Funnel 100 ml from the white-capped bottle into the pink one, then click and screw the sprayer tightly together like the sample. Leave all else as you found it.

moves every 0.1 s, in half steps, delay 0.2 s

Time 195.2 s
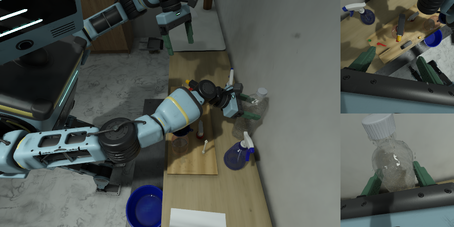C555 R568634351592538494493499400067e456607307 L500600396522594475425500434092e450589464

R500500500500500500527
hold
hold
hold
hold
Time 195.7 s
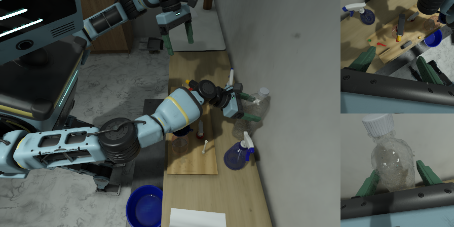C555 R568634351592538494494499400089e456607307 L500600396522594475425500434092e450589464

hold
hold
hold
hold
hold
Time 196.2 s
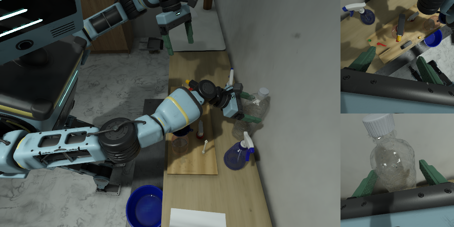C555 R568634351592538494494499400094e456607307 L500600396522594475425500434092e450589464

hold
hold
hold
hold
hold
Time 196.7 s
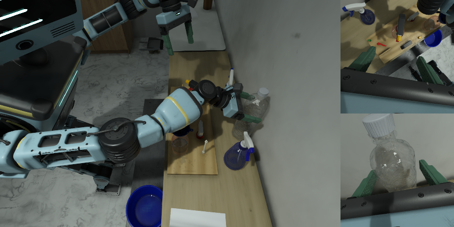C555 R568634351592538494493499400094e456607307 L500600396522594475425500434092e450589464

hold
hold
hold
hold
hold
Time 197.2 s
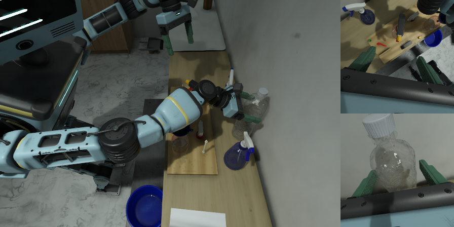C555 R568634351592538494493499400094e456607307 L500600396522594475425500434092e450589464

hold
hold
hold
hold
hold
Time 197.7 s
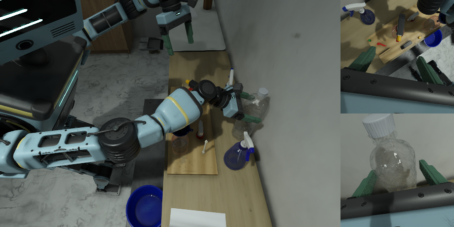C555 R568634351592538494493499400094e456607307 L500600396522594475425500434092e450589464

hold
hold
hold
hold
hold
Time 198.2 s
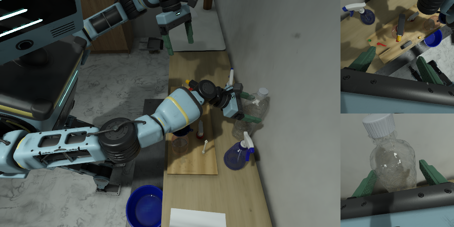C555 R568634351592538494493499400094e456607307 L500600396522594475425500434092e450589464

hold
hold
hold
hold
hold
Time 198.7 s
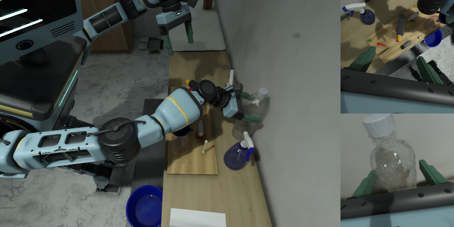C555 R568634351592538494493499400094e456607307 L500600396522594475425500434092e450589464

hold
hold
hold
hold
hold
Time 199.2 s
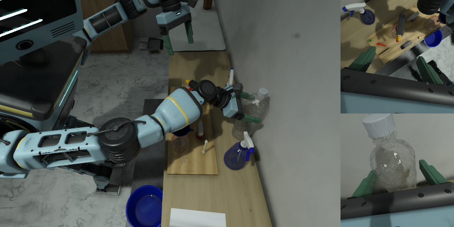C555 R568634351592538494493499400094e456607307 L500600396522594475425500434092e450589464

hold
hold
hold
hold
hold
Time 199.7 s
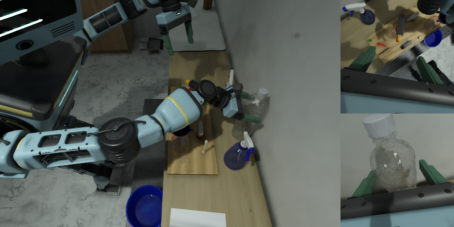C555 R568634351592538494493499400094e456607307 L500600396522594475425500434092e450589464

hold
hold
hold
hold
hold
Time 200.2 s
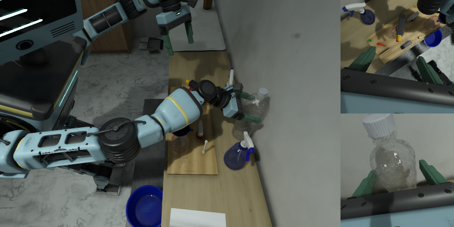C555 R568634351592538494493499400094e456607307 L500600396522594475425500434092e450589464

hold
hold
hold
hold
hold
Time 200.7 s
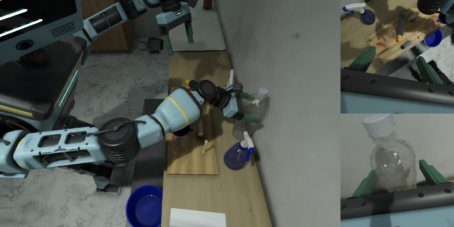C555 R568634351592538494493499400094e456607307 L500600396522594475425500434092e450589464

hold
hold
hold
hold
hold
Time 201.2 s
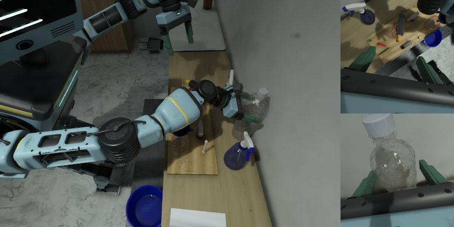C555 R568634351592538494493499400094e456607307 L500600396522594475425500434092e450589464

hold
hold
hold
hold
hold
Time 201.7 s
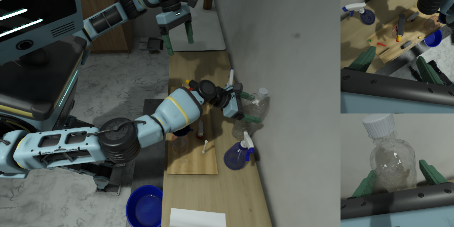C555 R568634351592538494493499400094e456607307 L500600396522594475425500434092e450589464

hold
hold
hold
hold
hold
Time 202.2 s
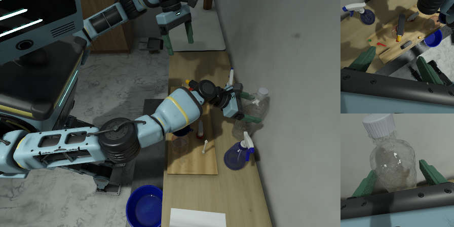C555 R568634351592538494493499400094e456607307 L500600396522594475425500434092e450589464

hold
hold
hold
hold
hold
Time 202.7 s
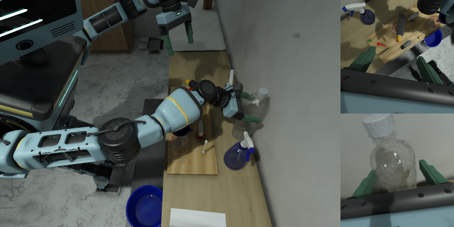C555 R568634351592538494493499400094e456607307 L500600396522594475425500434092e450589464

hold
hold
hold
hold
R492496501
